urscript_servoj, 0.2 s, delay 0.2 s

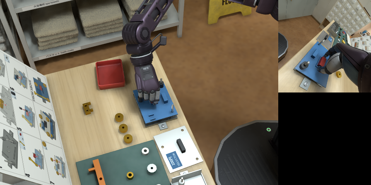R joints 97 47 -103 88 126 -59 -57, 509 -128 892, 0 1 -100, 5 100 0, 19, tips 13 17 105, 13 61 105, 5 37 63, -9 33 55, -18 32 50. Torso joints 569. Base. Camera 766 552 1923, -18 -56 -81, -94 34 -3
servoj([1.6927, 0.8247, -1.7940, 1.5421, 2.1974, -1.0312, -1.0014])
rq_move(195)
set_thumb([0.013, 0.017, 0.105])
set_index([0.013, 0.061, 0.105])
set_middle([0.005, 0.037, 0.063])
set_ring([-0.009, 0.033, 0.055])
set_little([-0.018, 0.032, 0.050])
set_torso([0.569])
set_base([0.000, 0.000, 0.0000])

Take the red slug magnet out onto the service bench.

servoj([1.7158, 0.8252, -1.7811, 1.5396, 2.2048, -1.0598, -0.9873])
rq_move(248)
set_thumb([0.013, 0.027, 0.103])
set_index([0.014, 0.051, 0.104])
set_middle([0.005, 0.037, 0.061])
set_ring([-0.009, 0.034, 0.054])
set_little([-0.018, 0.033, 0.049])
set_base([0.000, 0.000, -0.0003])
